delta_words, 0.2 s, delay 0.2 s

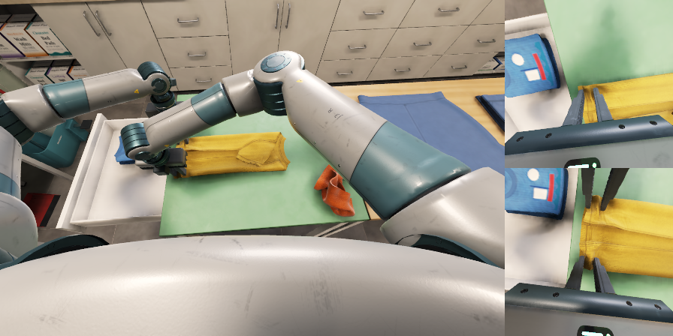R -261 631 302, -2 98 17, 100 1 6, 22. L -272 631 438, 0 99 -11, 100 1 6, 23. Base. Head 0 63. Camera 1468, 0 89 45, 100 0 0

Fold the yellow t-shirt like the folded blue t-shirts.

R right 7 down 3 away 1 tipright 1 close 7 L right 6 down 3 close 7 B500500500
